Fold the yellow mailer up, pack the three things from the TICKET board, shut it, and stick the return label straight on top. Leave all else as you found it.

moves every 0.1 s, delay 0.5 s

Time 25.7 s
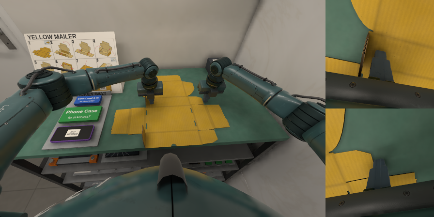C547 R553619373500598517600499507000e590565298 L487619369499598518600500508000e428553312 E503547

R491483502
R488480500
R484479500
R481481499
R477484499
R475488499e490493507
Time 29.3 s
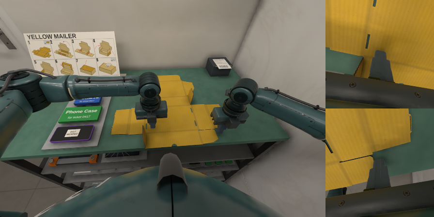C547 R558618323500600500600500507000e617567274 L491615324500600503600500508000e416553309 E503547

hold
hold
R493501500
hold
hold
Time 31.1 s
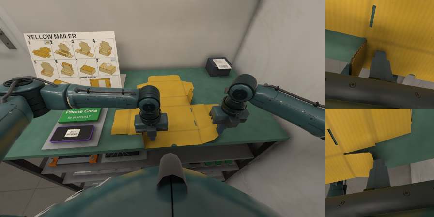C547 R554610322502600500600498507000e614565279 L491619317499600501600500508000e415556308 E503547

R471508499500499500500
R474512499
R478516499
R483520499
R488522499
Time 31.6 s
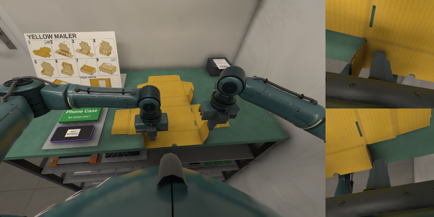C547 R541606321500600500600500507000e605566287 L491619317500600501600500508000e416556308 E503547

R494515499
R498506500
hold
hold
R501489502500492501511 L501496503499500499510
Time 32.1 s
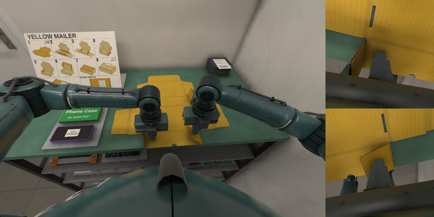C547 R529614320501600500600499508000e597572290 L491619317500600501600500508000e416556308 E503547

R502478503500484501523 L502486508499500499516
R503471503500480500500 L503482519
R503471502500480500522e504477508 L504488527500500500531
R505473503500480500500e504476507 L504494532
R507476503500480500516e506475505 L504497534500500500540
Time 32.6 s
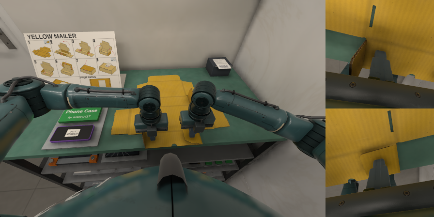C547 R528616320500600500600500509000e597572290 L491619317500600501600500508000e416556308 E503547

R507484503500480500500e506482502 L505498534501500500534
R506492502500480500515 L507500532501500500539
R505497501499480500500 L509502525
R505498501500480500515 L512505518500500499536
R506499502500480500500 L514507512
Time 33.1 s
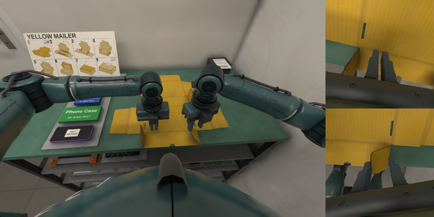C547 R530602321500600500590500543038e599561294 L493613329500600499600500508015e419553310 E503547

R506501501500480500515 L515508508501500500532
R506501501500481501500 L517509505
R505501501500481501515 L516511503
R505502501500480500500 L510514501500499500500
R505503501500480500514 L504516499e506504500
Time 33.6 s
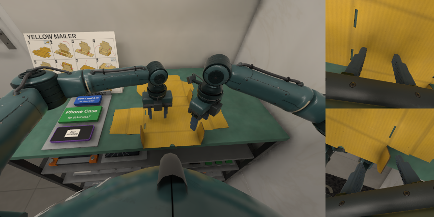C547 R533599322500600500569500572070e602558293 L497614342500600499600500508060e428553312 E503547

R505503501500480500500 L501511498
R505507502500480500505
R504520502500480500500
R502532502500481500503
R500538501500481500500
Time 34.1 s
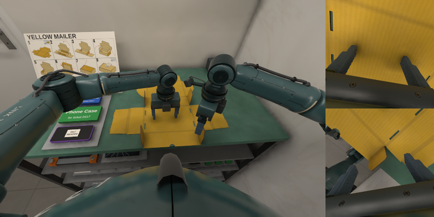C547 R536599323500600500539500592097e604557292 L504619344500600500600500509087e435555313 E503547

R498536501500483500500
R498523501500489500500
hold
hold
hold
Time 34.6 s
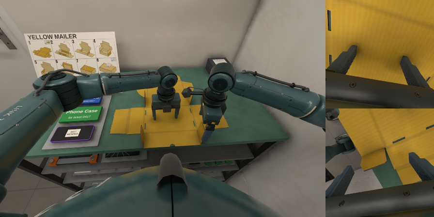C547 R538608324500600500505500600110e605561290 L504619344500600501600500509087e435555313 E503547

L500511498
hold
R501501502
hold
R501501501
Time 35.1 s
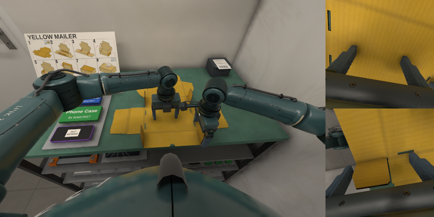C547 R537616324500600500491500600110e604563290 L504619344500600501600500509087e435555313 E503547

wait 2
R498500500500501500500
R496499499500502500500
R496492503
R498485509
R499479512502500501500e499487506
R499478513504500501500
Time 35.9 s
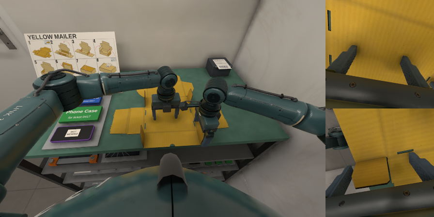C547 R537616324500600500492500600110e604563290 L504619344500600501600500509087e435555313 E503547

R500478515504500500500
R499480520505500500500
R499482525506500500500
R499486528508500501500
R499491530509500501500
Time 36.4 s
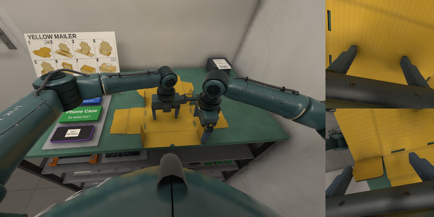C547 R536608327500600503493497600110e604559292 L504619344500600501600500509087e435555313 E503547

R499495529509500501500
R499499529510500500500
R499503528510500500500
R499507526508500501500
R500511524507500501500
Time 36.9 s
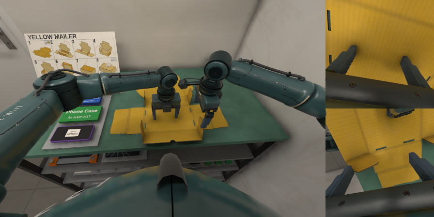C547 R535598337499599512493488599110e601554295 L504619344500600501600500509088e435555313 E503547

R500514522
R500516518
R501515511
hold
hold
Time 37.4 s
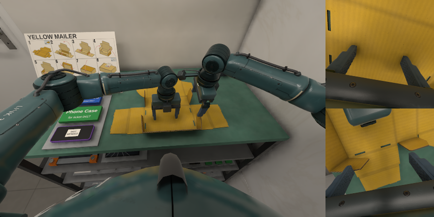C547 R534597350498597523493476597110e599554297 L504619344500600501600500509088e435555313 E503547

hold
R501500509494500499500
R500493519488500499500
R498493530486500499500
R498501533486499499500
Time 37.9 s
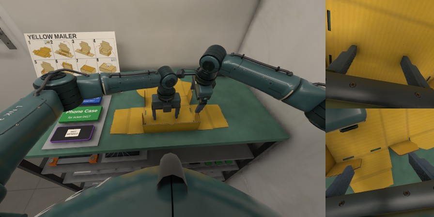C547 R534599354498597525493475596109e597555298 L504619344500600501600500509088e435555313 E503547

R499513530489499499500
R499528520494500499500
R500540510
R500547504499500500500
R501535499e499513497
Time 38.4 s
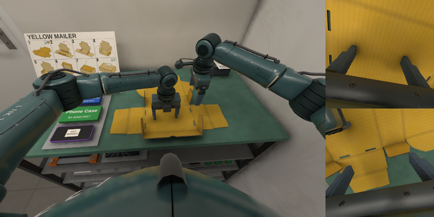C547 R533597364500600506493494600110e583551305 L504619344500600501600500509088e435555313 E503547

R501510494
R503488491500500500500
R502479490498500500500
R502478488496500500500
R501479483494500500500
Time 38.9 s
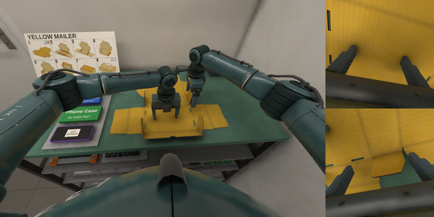C547 R533614369500600499492501600110e574557306 L504619344500600501600500509088e435555313 E503547

R502481479493500499500
R502485476492500499500
R502490474490500499500
R502494473489500499500
R502498472489499499500
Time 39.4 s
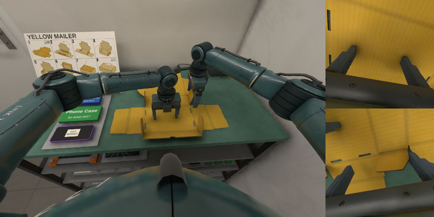C547 R534604364500600497493503600110e580553306 L504619344500600501600500509088e435555313 E503547

R502502472489500500500e508500497
R503506474490500500500e509497497
R503510476491500499500e509496497
R502513478492500499500e508498497
R501516483495500499500
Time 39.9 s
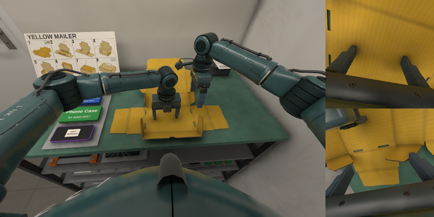C547 R535596352502599486493514599110e584552304 L504619344500600501600500508088e435555313 E503547

R501517489499500500500
R501517494503500500500
R501516498503500500487
R500514502499500500500
R500512506495500500476
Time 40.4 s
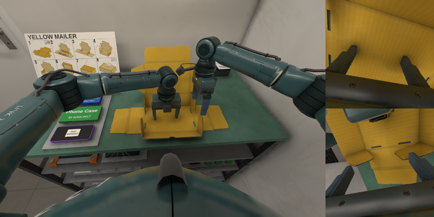C547 R535597342502598479492521597109e590549303 L504619344500600501600500508088e435555314 E503547

R500512507495500500500
R500513507496500500477
R500514508496500500500
R500514508497500500477
R500514509500500500500
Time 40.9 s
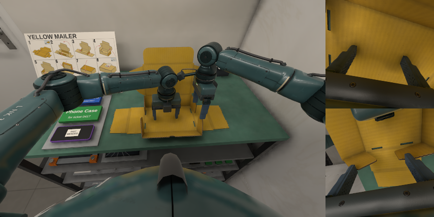C547 R535600341502599484492516598086e592550301 L504619344500600501600500508088e435555313 E503547

R500513508503501500489
R500513507507501500500
R500513506509500500494
R500514506510500501500
R500513505509500501500
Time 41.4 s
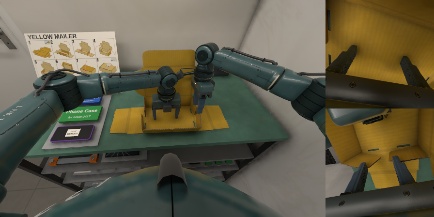C547 R535602344501598481492519598045e589551303 L504619344500600501600500508088e435555314 E503547

R501514504506500500500
R501515502502500500500
hold
hold
R501515501499500500496 L496493499498500500490
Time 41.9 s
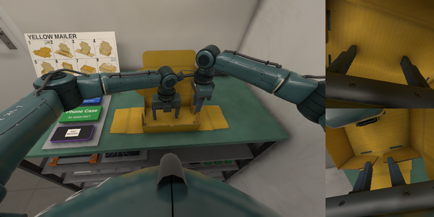C547 R535603347500600496492504600031e593552301 L504619344500600501600500508088e435555314 E503547

R501516501499500500493 L494474499498500500477
R501516501 L492456502500500500500
R501514502 L488451501500500500477
R501515502 L477459501
L466471500499501500484e468481495
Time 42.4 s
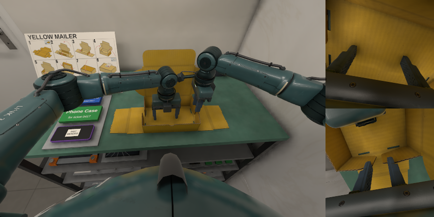C547 R535603347500600500493500600028e594552300 L504618344500600500600500508084e434554313 E503547

R501515501 L456486499
L450497498500501500488
L447504498
L447508498499500500488
L448514498
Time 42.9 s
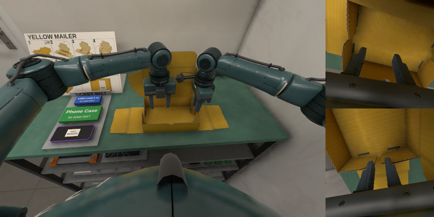C547 R535604347500600500493500600021e594552300 L494597343500600500600500508044e424544313 E503547

L450520498499500500488
L451523498e468504476
L452525498500501501488
L455528499
L460532499
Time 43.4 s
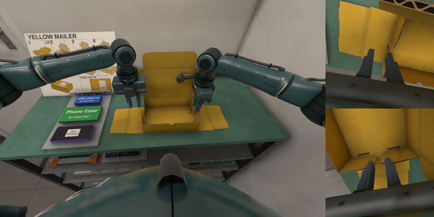C547 R535604347500600500493500600021e594552300 L467599342501600500600499507021e401545303 E503547

L473532500499500500500
L487528501
L499519501
L504510502
L508504502
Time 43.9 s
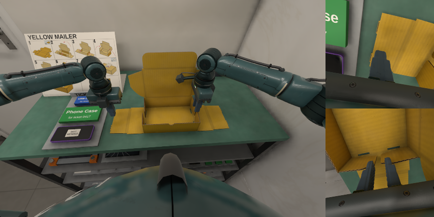C547 R535604347500600500493500600021e594553300 L443612341500600500600500506000e387549290 E503547

L509502502
L508502502
hold
hold
L505496501
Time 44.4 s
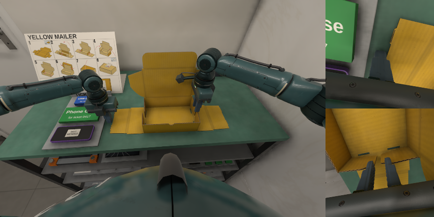C547 R535604347500600500493500600021e594553300 L441620340500600500600500506000e386552289 E503547

L505489501
L509480502500500496500
L514476502501500492500
L521475503501500489500e497490499
L527478503501500487500e500494501
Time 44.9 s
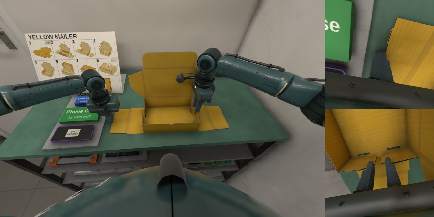C547 R535604347500600500493500600021e594553300 L442620340499600500600501506000e387552290 E503547

L531484504501500486500e501500501
L534493504501500485500e502506501
L534503504500500485500e504508503
L531511506501500488500
L515523510505499496500
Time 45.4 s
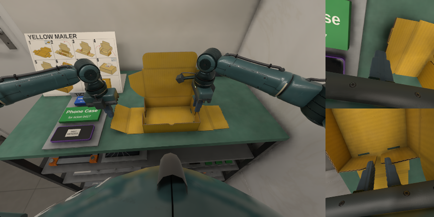C547 R535604347500600500493500600021e594553300 L448608341511599501599489506000e386548289 E503547

L500525512511497503500
L487531509513496510500
L484532505512497512500
L495523502508498509500
L508510502
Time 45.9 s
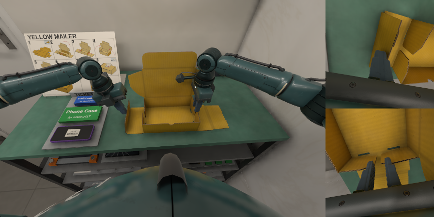C547 R535604347500600500493500600021e594552300 L461608343530595505595470505000e387551290 E503547

L511502502
hold
hold
L506495501503500492500
L507487501506499485500
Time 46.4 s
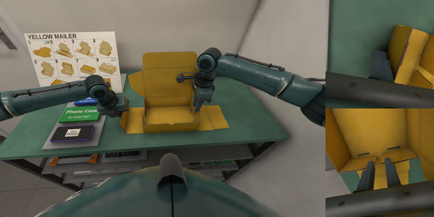C547 R535604347500600500493500600021e594552300 L458619345516596522598483506000e388554290 E503547

L511479501508498481500
L515476501508497481510
L520477502508497481507
L523482502507497480516
L525489502507497481500
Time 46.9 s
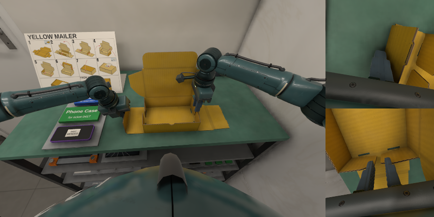C547 R535604347500600500493500600021e594552300 L459617345523594526596474506000e385554286 E503547

L523496502506497482527
L501505503505497488500e493502487
L476513503503498495523e488494481
L462510504502498499500
R501515500 L463500506502498500511
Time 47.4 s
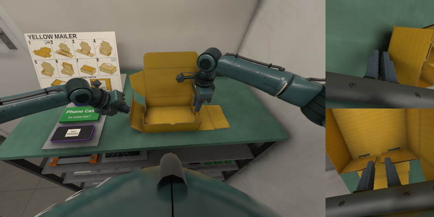C547 R535604347500600500493500600021e594552300 L466607345550577540583444505016e379555278 E503547

L475486507
L488476509
L497481507
hold
hold
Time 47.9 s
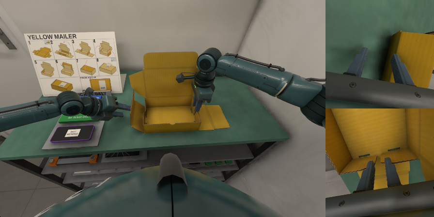C547 R535604347500600500493500600021e594552300 L457609346556568547576435504054e373553269 E503547

hold
hold
hold
L501503502
L501503503
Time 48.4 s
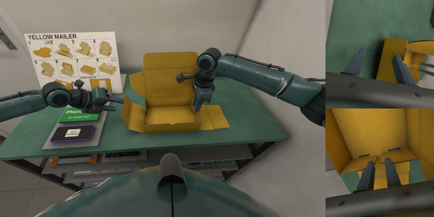C547 R535604347500600500493500600021e594552300 L453602348555568548576435504053e372550267 E503547

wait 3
L518498502502498500500
L536496503504496501500
L544498503505495501500
L539501504505495501500
L534506503505496504500
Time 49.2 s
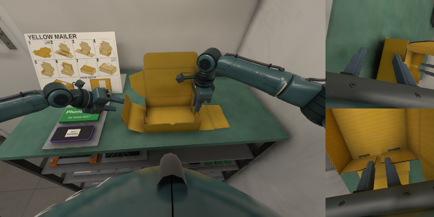C547 R535604347500600500493500600021e594552300 L454603349555568547576435504054e372550268 E503547

L531509503504497508497
L531513503502497513500e531515533
L530514504501498518497
L521514503500500521500
L510514502499501521496
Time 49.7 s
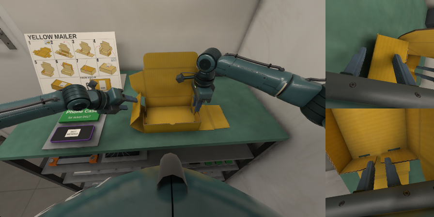C547 R535604347500600500493500600021e594552300 L470601350551565556577436505054e380558279 E503547

L502515501498500521500
L500515501498500520500
L500513502498500520500
L499512502498500521496e529494519
L497511501498500521500
